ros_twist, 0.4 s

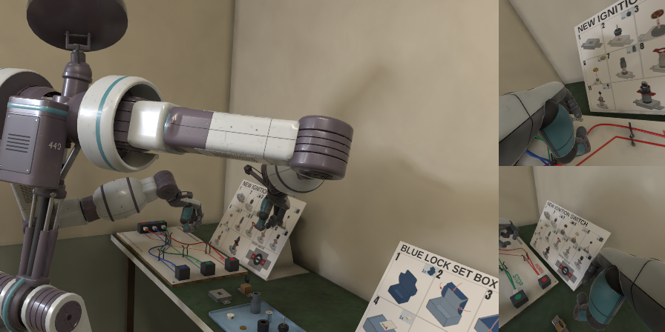R 482 -390 1006, -3 32 -95, 99 -13 -8, 9, tips 24 37 133, 26 79 135, 9 54 93. L 699 -1 878, 13 -12 -98, -99 -4 -13, 9, tips 24 -37 133, 26 -80 135, 9 -54 93. Base. Camera -975 -980 1481, 90 41 -17, 42 -91 6

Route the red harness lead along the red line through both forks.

right_twist: {linear: {x: 0.000, y: 0.000, z: 0.000}, angular: {x: 0.00, y: 0.00, z: 0.00}}
right_gripper: {position: 0.009}
right_thumb: {thumb_x: 0.000, thumb_y: 0.000, thumb_z: 0.000}
right_index: {index_x: 0.000, index_y: 0.000, index_z: 0.000}
right_middle: {middle_x: 0.000, middle_y: 0.000, middle_z: 0.000}
left_twist: {linear: {x: 0.010, y: -0.037, z: 0.001}, angular: {x: 0.00, y: -0.12, z: -0.55}}
left_gripper: {position: 0.009}
left_thumb: {thumb_x: 0.000, thumb_y: 0.000, thumb_z: 0.000}
left_index: {index_x: 0.000, index_y: 0.000, index_z: 0.000}
left_middle: {middle_x: 0.000, middle_y: 0.000, middle_z: 0.000}
cmd_vel: {linear: {x: 0.000, y: 0.000}, angular: {z: 0.000}}
